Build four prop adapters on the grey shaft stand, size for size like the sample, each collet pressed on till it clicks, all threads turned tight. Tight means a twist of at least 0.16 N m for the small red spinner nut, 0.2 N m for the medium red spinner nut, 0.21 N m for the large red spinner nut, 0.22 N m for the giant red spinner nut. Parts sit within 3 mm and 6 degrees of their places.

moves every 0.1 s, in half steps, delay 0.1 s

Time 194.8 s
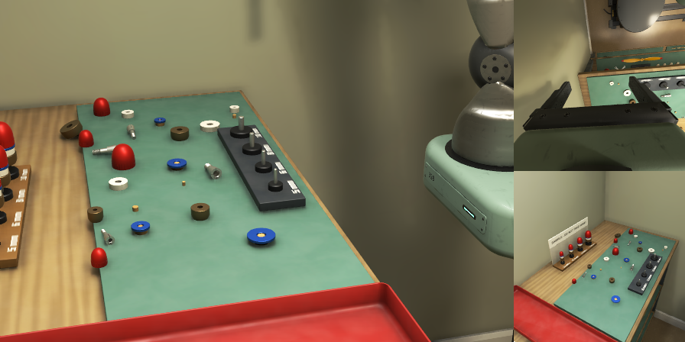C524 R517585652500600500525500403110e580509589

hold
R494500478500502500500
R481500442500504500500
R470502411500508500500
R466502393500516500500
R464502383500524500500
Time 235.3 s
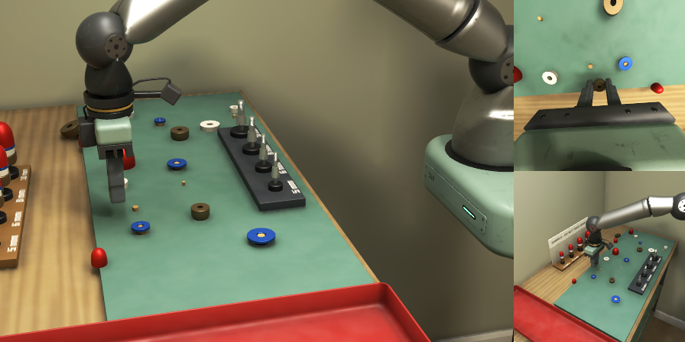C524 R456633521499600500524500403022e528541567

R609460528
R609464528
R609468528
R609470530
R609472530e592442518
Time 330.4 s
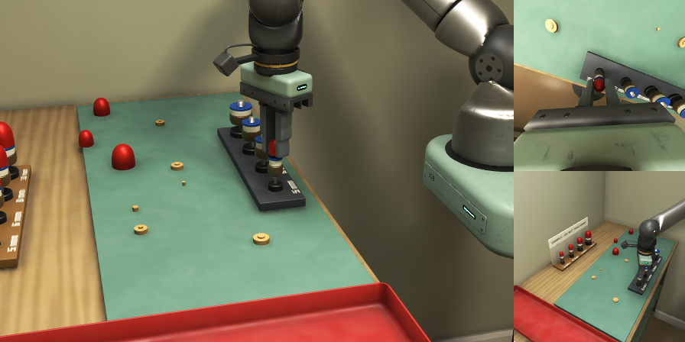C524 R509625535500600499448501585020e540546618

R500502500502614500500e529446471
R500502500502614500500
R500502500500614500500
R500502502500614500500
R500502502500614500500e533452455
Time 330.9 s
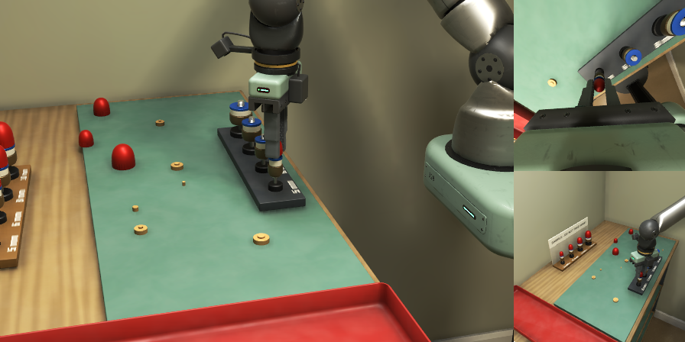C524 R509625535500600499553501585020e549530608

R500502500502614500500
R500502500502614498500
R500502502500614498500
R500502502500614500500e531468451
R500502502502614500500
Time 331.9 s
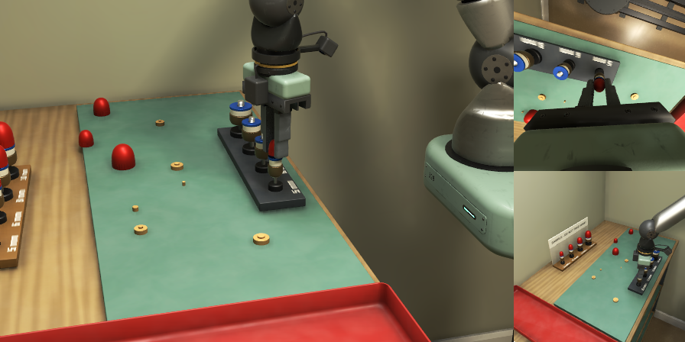C524 R509625535500600499536500407020e565513582

R500502500500614498500
R500502500500614500500
R500502500502612500500e510496480
R500502500500612500500
R500502502500614500500
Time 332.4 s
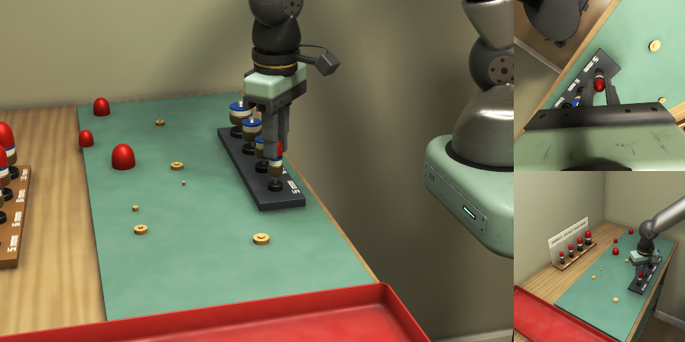C524 R509625535500600500433500426020e569511575

R500502500500614500500
R500502500500614500500
R500502500500614500500
R500502500500614500500e502498490
R500502500500614500500
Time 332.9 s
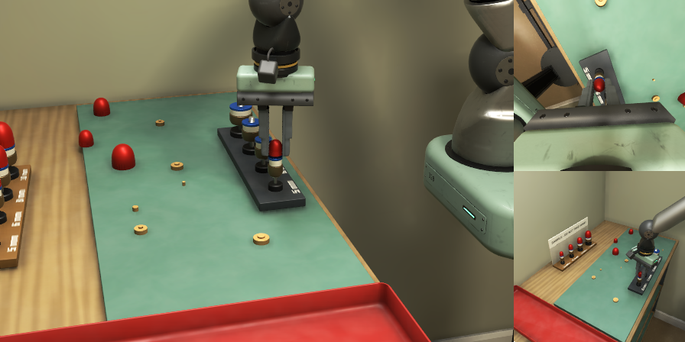C524 R509625535500600500404500527020e571510570

R500502500500606500500
R500502500500564500500
R500502500500520500500
hold
hold
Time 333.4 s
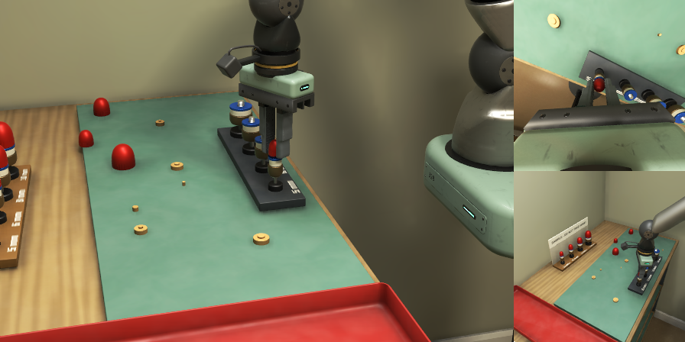C524 R509625535500600500429500571020e572510568

R500502500500500500510
hold
hold
hold
R500500500500490500500
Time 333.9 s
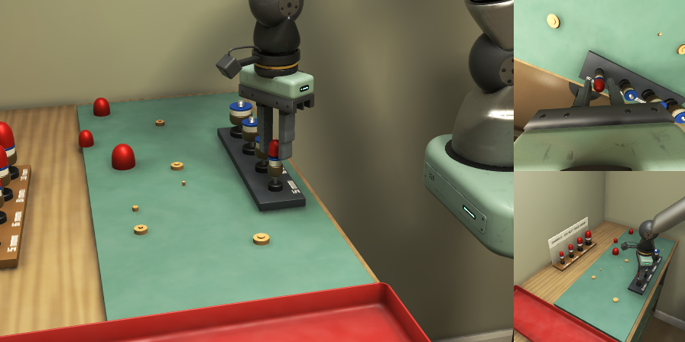C524 R509625535500600500430500571030e572510568

R500500500500452500500
R500500500500412500500
R500500500500396500500
R500500500500394500500e492504518
R500498500500392500500
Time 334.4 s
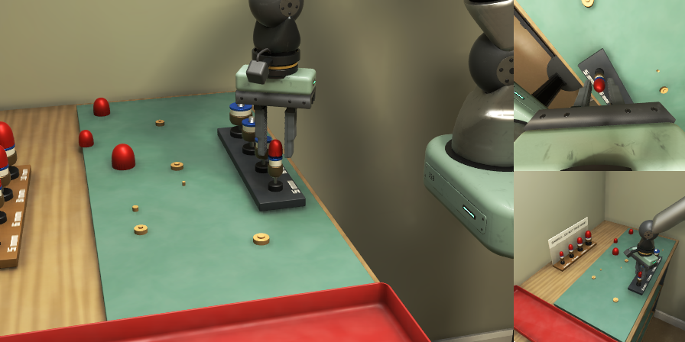C524 R509625535500600500400500502030e571510571

R500498502500392500500
R500500500500392500500
R500502500500394500500e488504520
R500500500500394500500
R500498500500392500500
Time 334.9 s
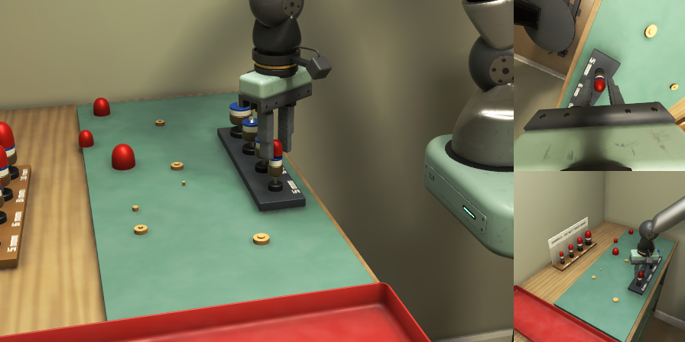C524 R509625535500600500448500414030e569511576

R500500500500392500500
R500500500500392500500e485508528
R500500500500392500500
R500500500500394500500
R500500500500394500500e481514534
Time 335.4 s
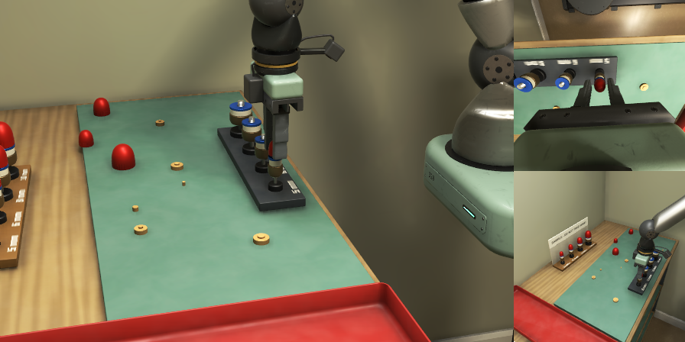C524 R509625535500600500548500413030e565513583

R500500500500392500500
R500500500500392500500
R500500500500392500500e475524544
R500500500500394500500
R500500500500394500500
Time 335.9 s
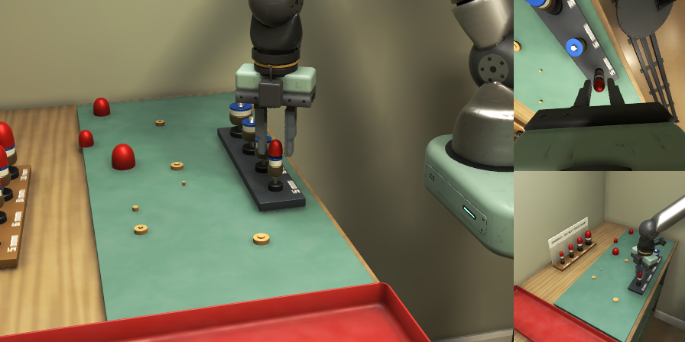C524 R509625535500600500600500498030e558519595

R500500498500392500500e467536551
R498500500500392500500
R500500502500394500500
R502500500500394502500e467544547
R500500500500392500500
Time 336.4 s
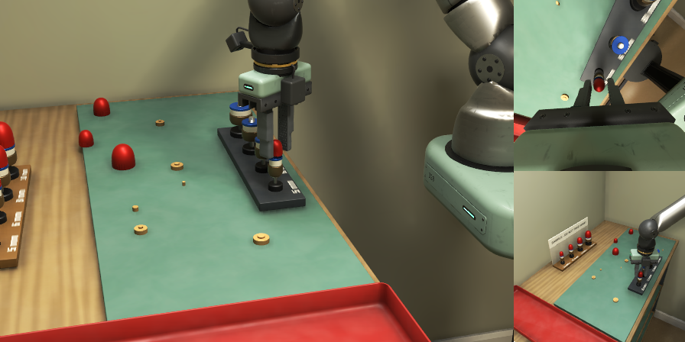C524 R509624535500600500552500585030e549530608

R498500500500400500470
R500500498500440500500
R502500500500480500500
hold
R502500500500508500500
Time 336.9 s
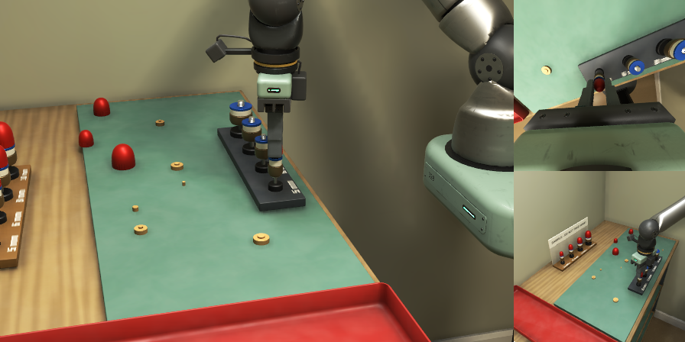C524 R509624535500600500506500600020e545536613

R502502500500548500500
R502502500500590498500
R502502500500606498500e531458463
R502502500500608500500
R502502500500608500500
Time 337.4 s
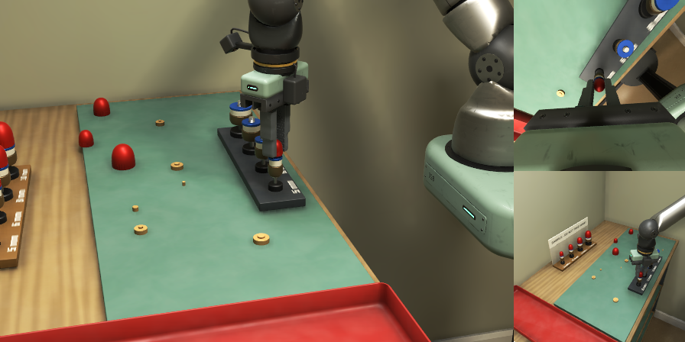C524 R509624535500600500573500568020e552527605

R500502500500610500500e531460451
R500502500500610500500
R500502500500608500500
R500502500500608500500
R500502500500608500500e523478458
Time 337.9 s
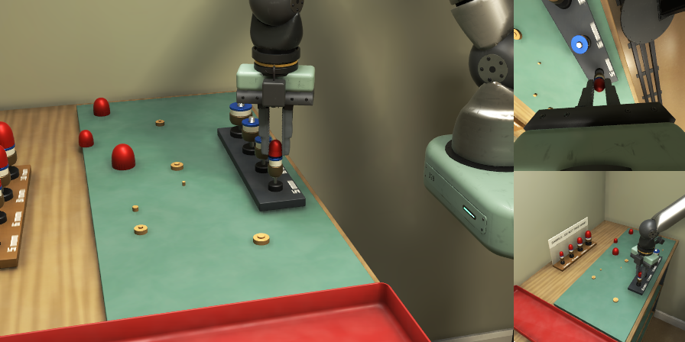C524 R509624535500600500595500470020e561516591

R500502500500608500500
R500502500500608498500
R500502500500606498500
R500502500500606500500
R500502500500608500500e512492474
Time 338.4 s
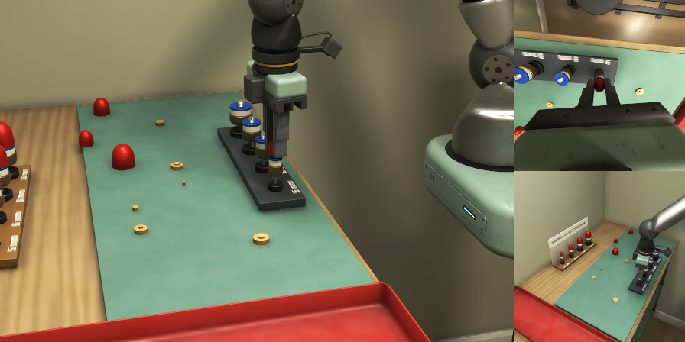C524 R509625535500600500522500402020e567512580

R498502500500608500500
R498502500500606500500
R500502502500608500500
R500502502500608500500
R500502502500608500500e504498488
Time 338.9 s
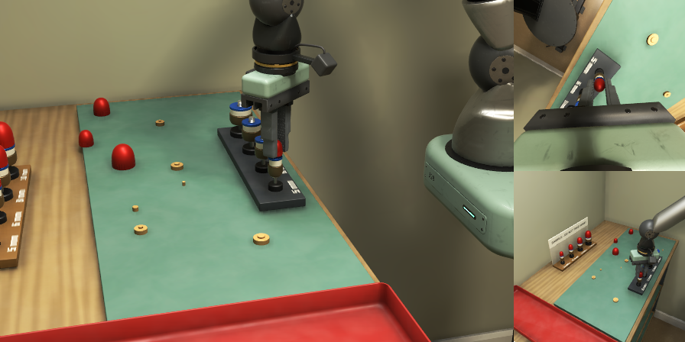C524 R509625535500600499426499432020e570510573

R500502502500608500500
R500502502500606498500
R500502502500606498500
R500502502500608500500
R500502502502608500500
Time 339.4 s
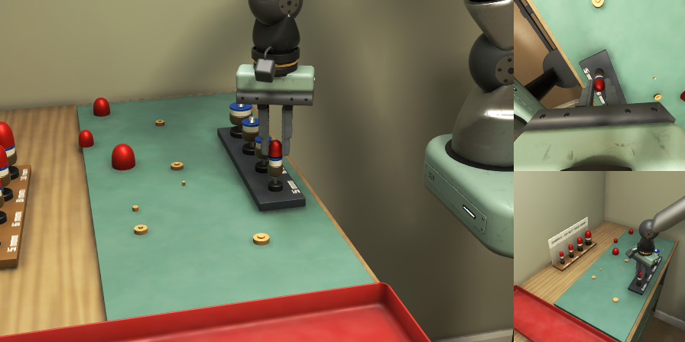C524 R509625535500600499404500529020e571510570

R500502502502600498500
R500502502500562500500
hold
hold
hold
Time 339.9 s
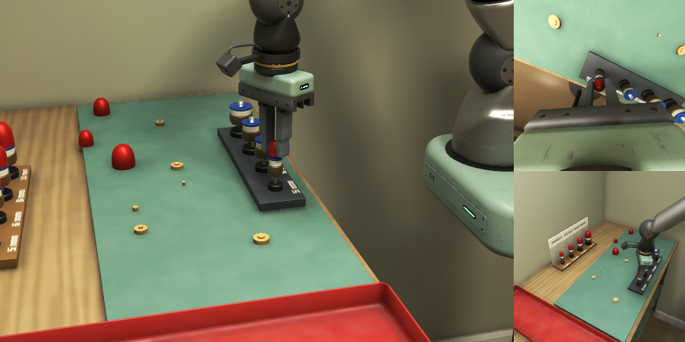C524 R509625535500600499430500571020e572510568

R500500500500500500500
hold
hold
hold
R500500500500500500511
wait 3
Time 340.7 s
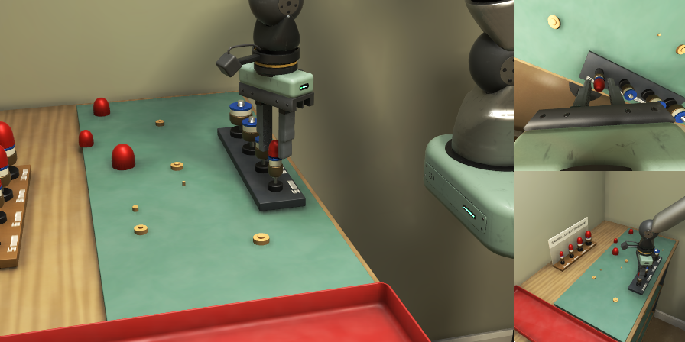C524 R509625535500600499430500571031e572510568

R500500500500482500500
R500502502500438500500
R500502502500404500500
R500500500500394500500
R500500500500392500500
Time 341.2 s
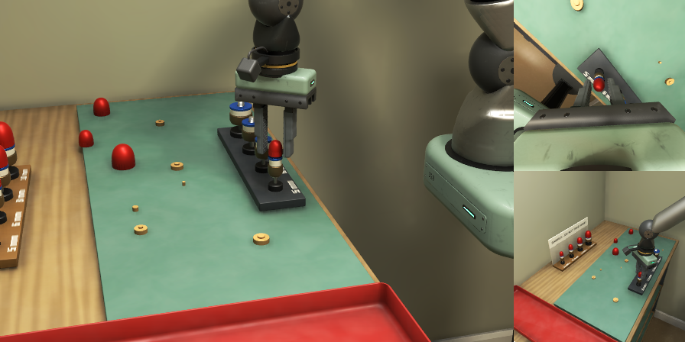C524 R509625535500600499401500516031e571510569

R500500500500392500500
R500500500500394500500e492502518
R500500500500392500500
R500500500500392500500
R500500500500394500500
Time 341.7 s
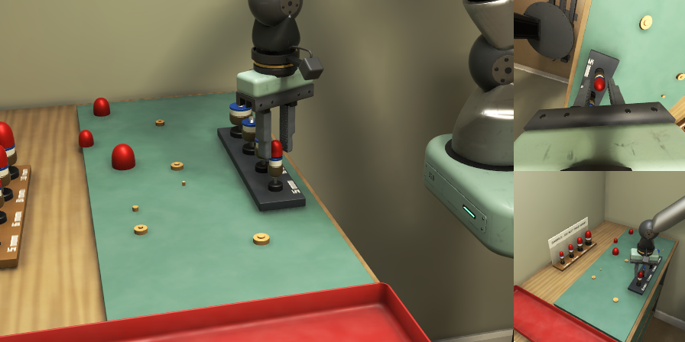C524 R509625535500600500437500422031e569510573

R500500500500392500500e490504522
R500500500500392500500
R500500500500394500500
R500500500500394500500e487508528
R500500500500392500500
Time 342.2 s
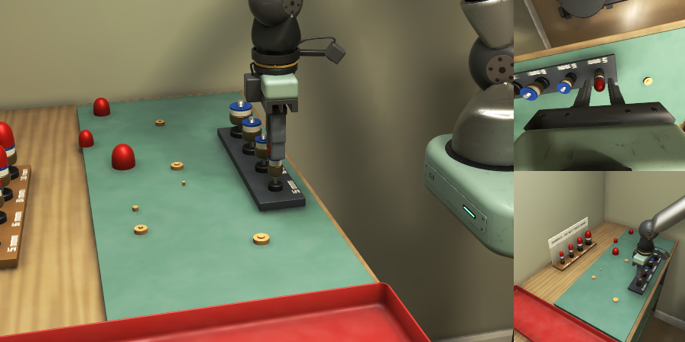C524 R509625535500600500535500406031e566512580

R500502500500392500500
R500500500500394500500
R500500502500394500500e481516540
R500500500500392500500
R500502500500392500500
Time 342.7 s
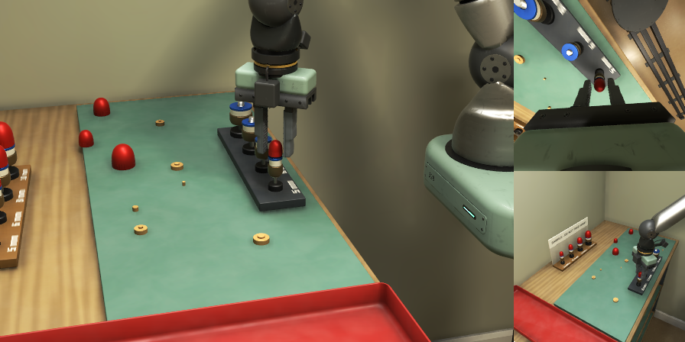C524 R509625535500600500599500484031e561516590

R500500498500394500500e473526549
R502500500500394500500
R500500500500392500500
R500500500500392500500
R498502500500394500500
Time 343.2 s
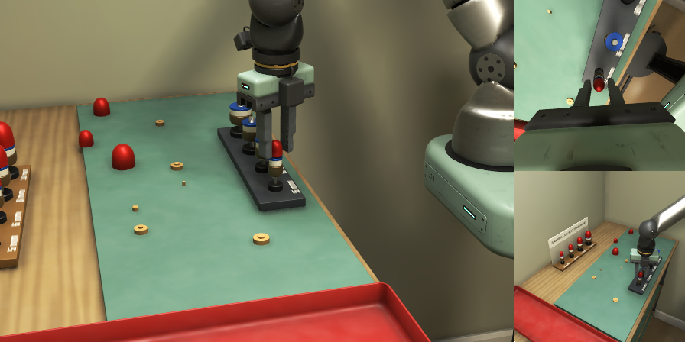C524 R509625535500600500563500577031e553525603

R500502500500394500500e463548549
R500500500498410500469
R500500500498452500500
hold
hold
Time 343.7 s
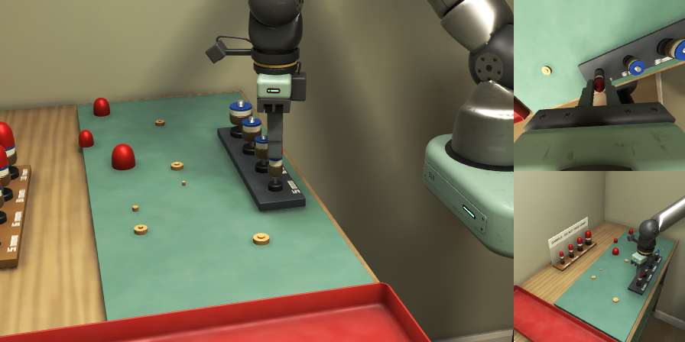C524 R509625535500600499506501600020e547533611

R502500500500518500500
R502502500500562500500
R502502500500596498500
R502502500500606498500
R502502500500608500500e531460453
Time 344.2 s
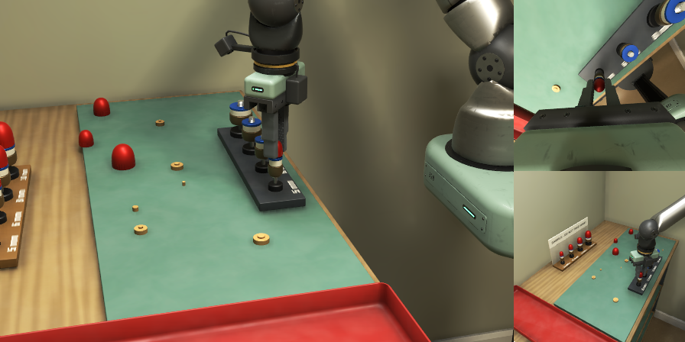C524 R509625535500600499563501578020e553525603

R502502500502608500500
R500502500500610498500
R500502500500610498500
R500502500500608500500
R500502500502606500500e523480458
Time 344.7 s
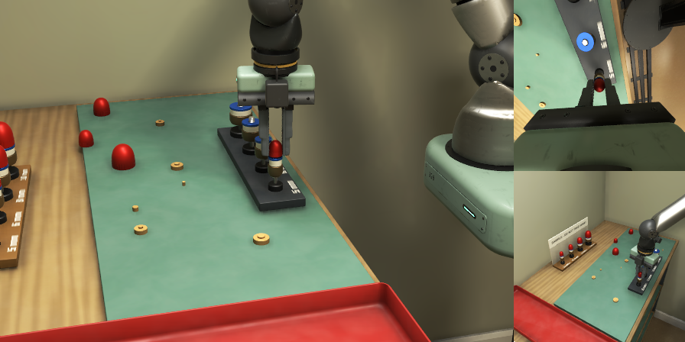C524 R509625535500600499599500483020e562516589

R500502500502606500500
R500502500500608500500
R500502500500608500500
R500502500500606500500e512492474
R500502500500608500500
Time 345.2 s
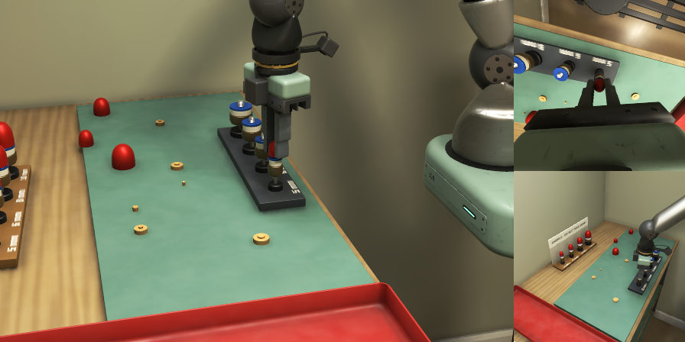C524 R509625535500600500536500407020e567512580

R500502500500608500500
R498502500500608500500
R498502500500608500500
R498502502500608500500
R500502502500606500500e506498488
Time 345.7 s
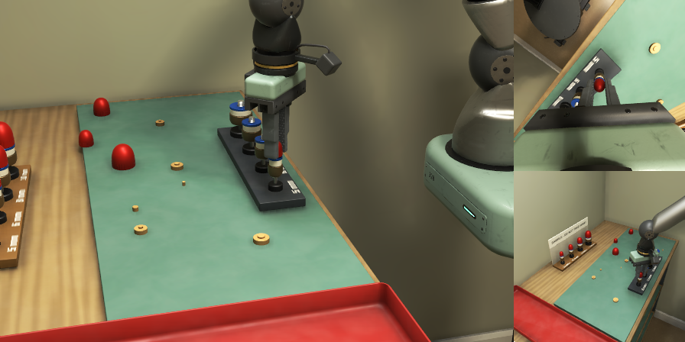C524 R509625535500600500437500422020e570510573

R500502502500606500500
R500502502500608500500
R500502502500608500500
R500502502500608500500
R500502502500608500500
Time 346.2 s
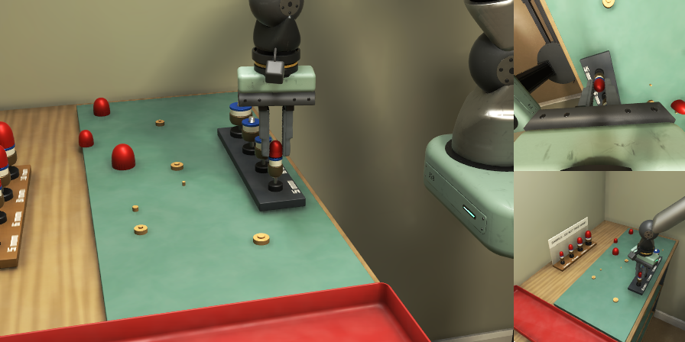C524 R509625535500600499401500516020e572510569

R500502502500606498500
R500502502500590498500
R500502502502548500500
hold
hold
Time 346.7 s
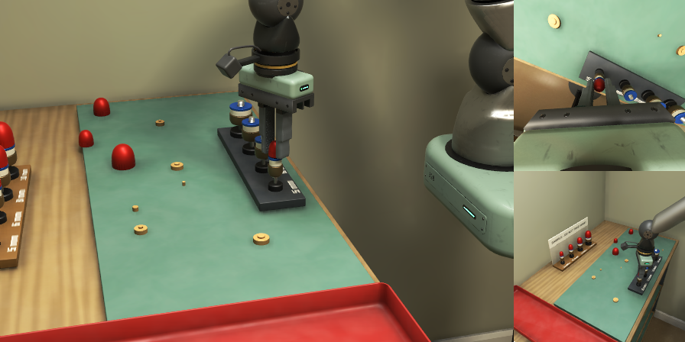C524 R509625535500600500429500571020e572510566

R502502502500498500510
hold
R500500500
hold
R500500500500496500500
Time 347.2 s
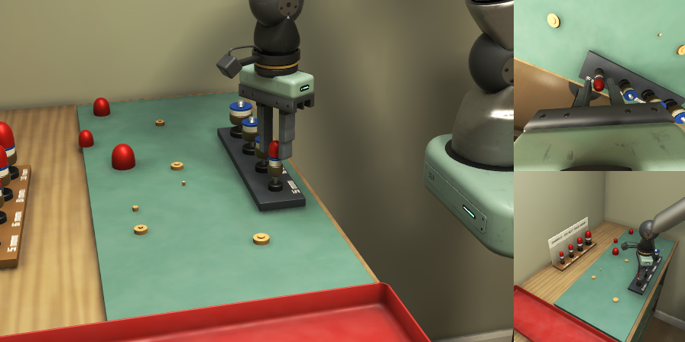C524 R509625535500600500429500570030e573510566

R500500500500460500500e494502512
R500500500500414500500
R500500502500392500500
R500500498500386500500
R500500500500386500500
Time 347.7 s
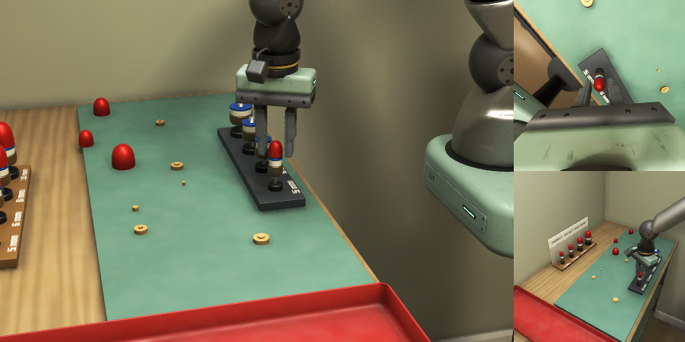C524 R509625535500600500400500501030e571510570

R500500500500386500500
R500500500500386500500e490504520
R498500500500386500500
R498500500500386500500
R500500500500386500500
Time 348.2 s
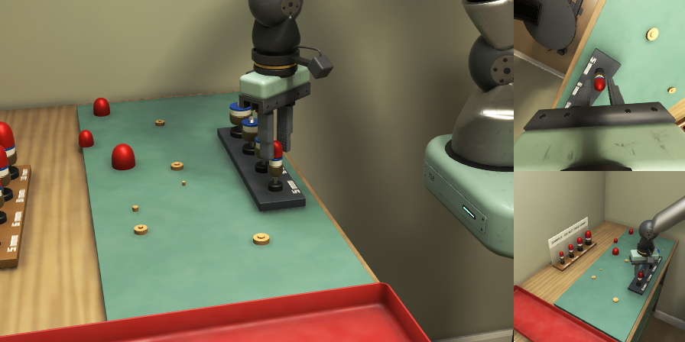C524 R509625535500600500455500411030e569511574

R500500500500386500500e488504526
R502502500500384500500
R500502500500386500500
R500500500500386500500
R500500500500386500500e481512536
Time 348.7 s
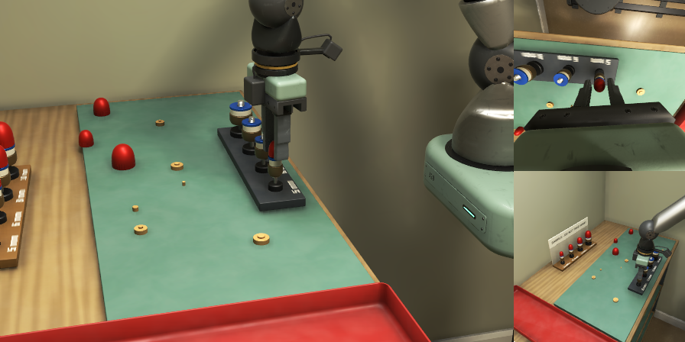C524 R509625535500600500560500420030e565513581

R500500500500386500500
R500500500500386500500
R500500500500386500500e475522546
R500500502500386500500
R500500500500386500500
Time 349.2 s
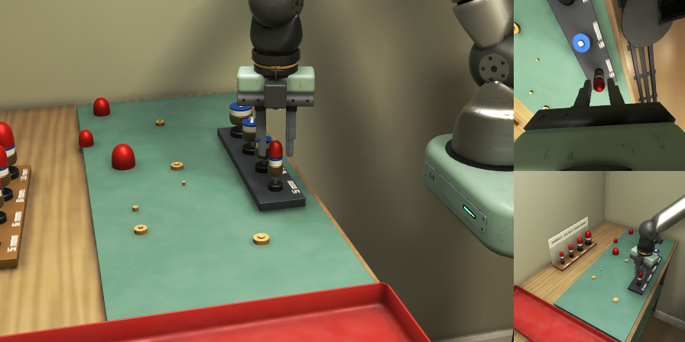C524 R509625535500600500598500518030e559518594

R500502498500386500500e467536553
R500502500500386500500
R500500502500386500500
R500500500500390500470e465548549
R500500500500426500500
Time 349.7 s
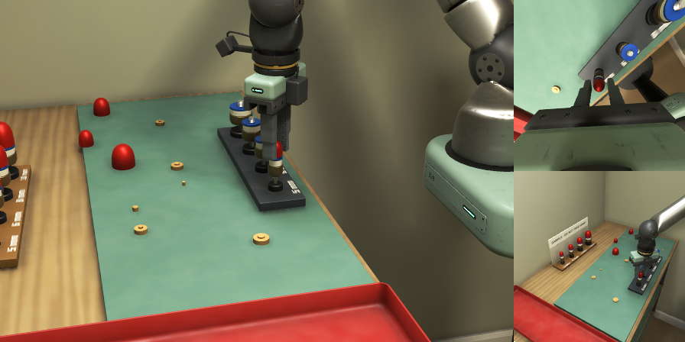C524 R509625535500600500528500596030e549530608

R500500500500472500500
hold
hold
hold
hold
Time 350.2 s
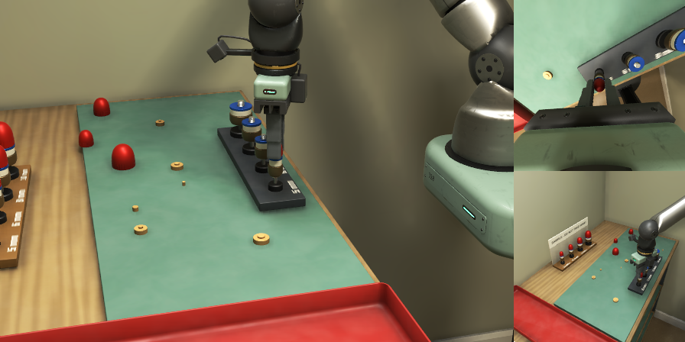C524 R509625535500600500516500599020e548531609

hold
R500500500500504500500
R500500500500538500500
R500502500500582500500
R500502500500602500500
R500502500500606500500e531460457
